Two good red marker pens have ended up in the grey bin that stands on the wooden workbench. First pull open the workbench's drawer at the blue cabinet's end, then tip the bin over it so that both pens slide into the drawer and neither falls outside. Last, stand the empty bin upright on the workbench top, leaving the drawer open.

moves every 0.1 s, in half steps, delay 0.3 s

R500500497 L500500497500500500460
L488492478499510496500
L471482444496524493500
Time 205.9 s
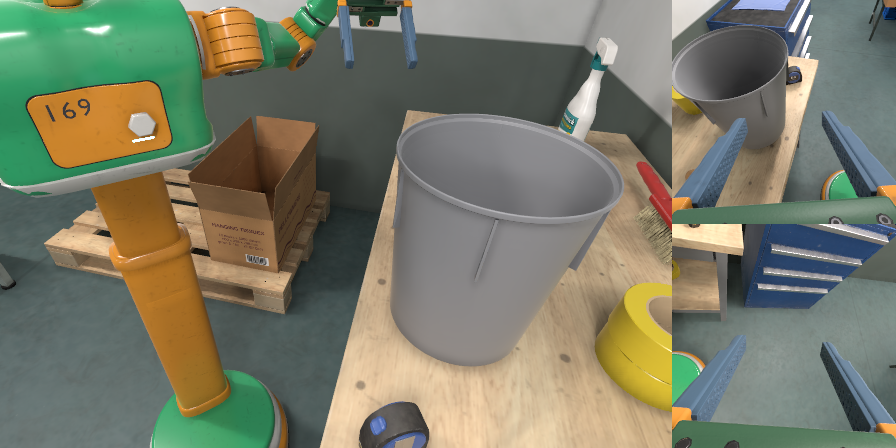C538 R398546291547574452457472414080e336525348 L520540394509555417401500489080e483546445

L459478422494532489500
R500502497 L455480420497534486500
L453484422500534483500
L455492426501534482500
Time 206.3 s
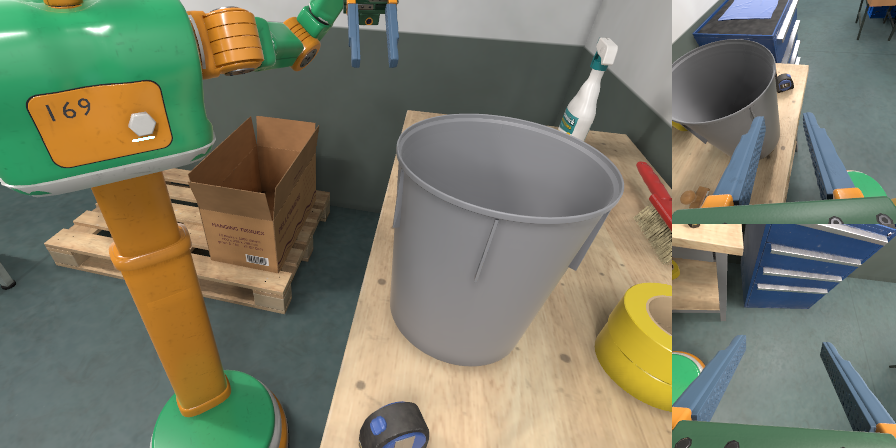C538 R398545291547574452457472414080e336525348 L516538386501554416400503501040e485546444

L453498427500536483500
L453504427500536483500
L455514426498534484500
L453522425497534486500
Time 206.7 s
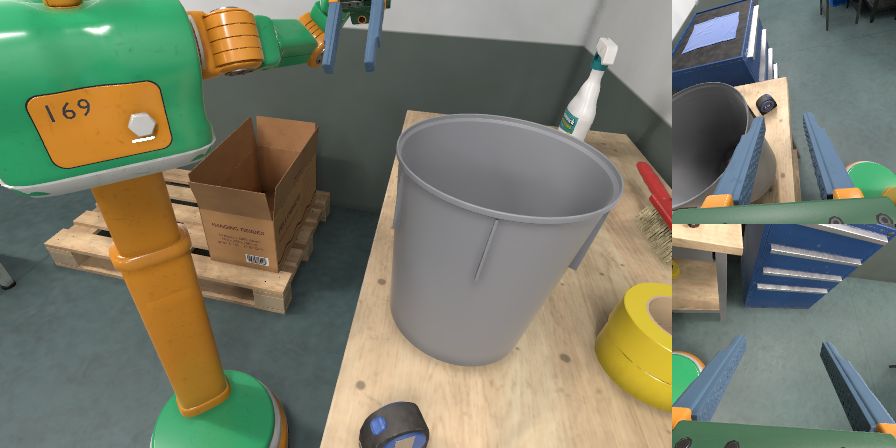C538 R398546291547574452457472414080e336525349 L506535369487556418405516526040e493543441

L449528426494536486500
L449534426493536487500
L448544427490534490500
L445552428484534493500
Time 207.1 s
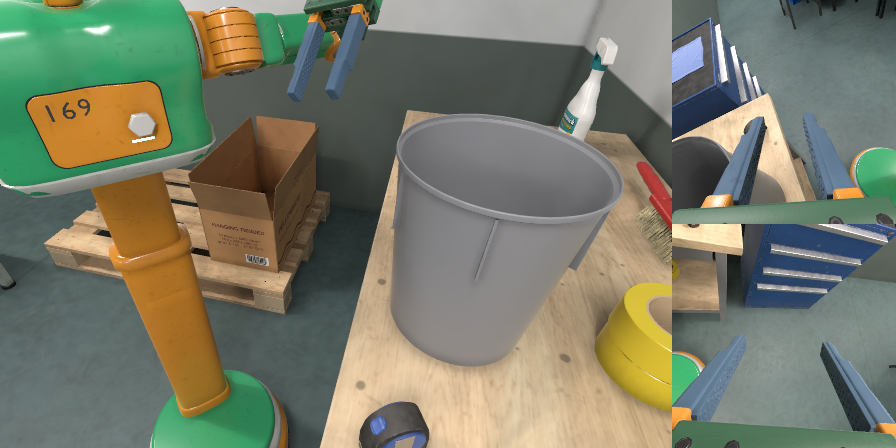C538 R398546291547574452457472414080e336525349 L496539353473558423417527550040e503539436

L445558430480532498500
L448564436476526499500
L454574441472516501500
L462582447470506502500
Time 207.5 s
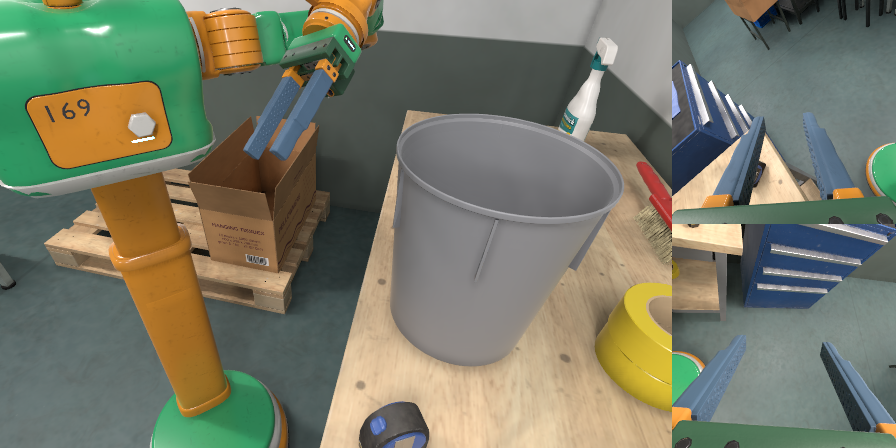C538 R398546291547574452457472414080e336525349 L484549336456554428435536567040e511535428

L478570465477498500500
L494546486487494496500
L500530497493494496500
L501526499494494497500
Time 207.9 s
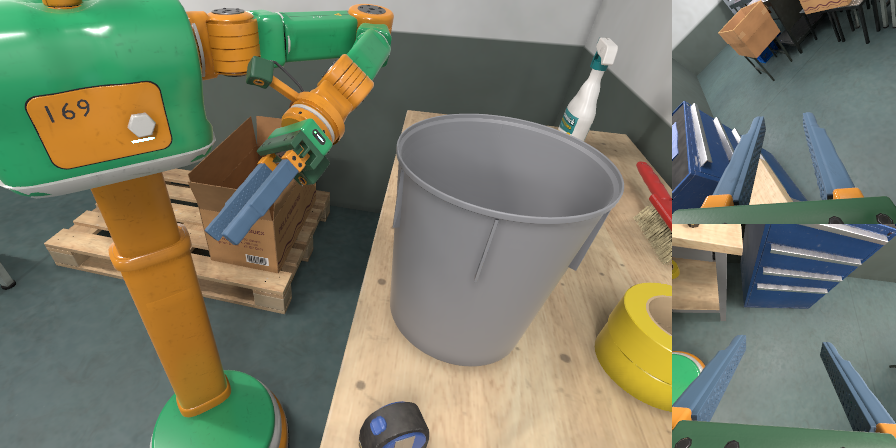C538 R398546290547575452457472414080e336525349 L474566323447539424442549565040e517535419

L503526497497494497500
L503526497497494497500
L503528497496494499500
L503528497496494499500
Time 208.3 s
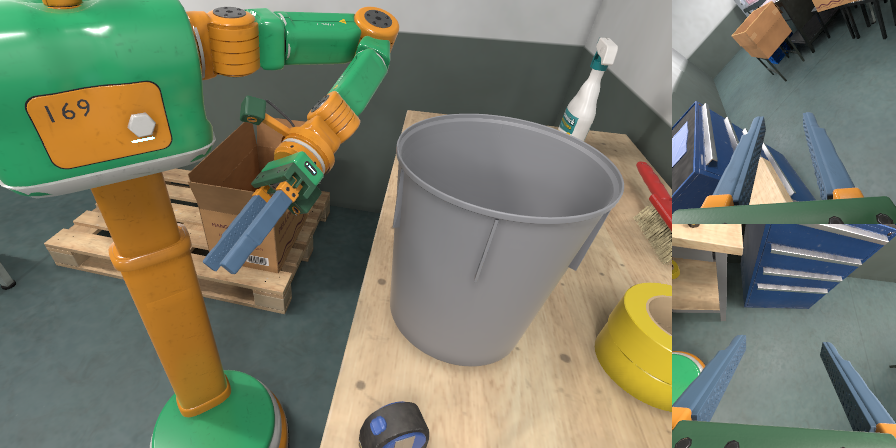C538 R398546291547575452457472414080e336525348 L474572321452535420440554559040e518537416

L507538498496490496500e500518494
L516562504494482492500e496534496
L521582512496476487500e494540497
L526592525500472483500e491542497
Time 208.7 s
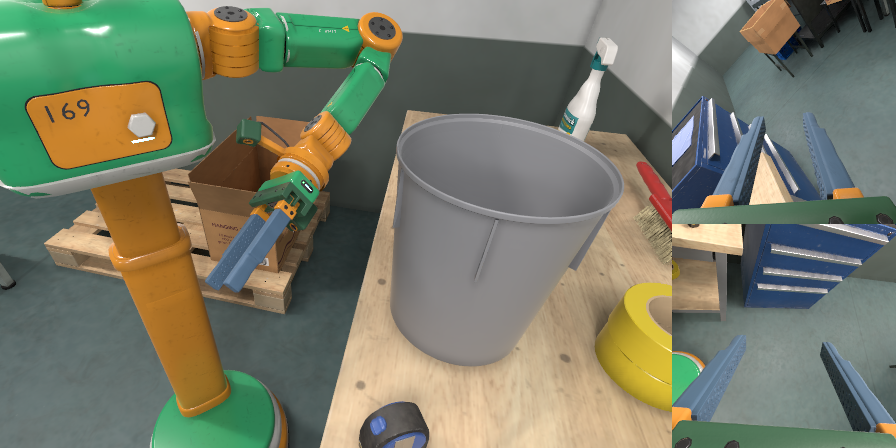C538 R398546290547575452457472414080e336525348 L474578320456533416438557554040e519538413

L529600536502470480500e491542495
L532602547507470479500e489542495
L532596553509472476500e484542499
L534590560511472474500
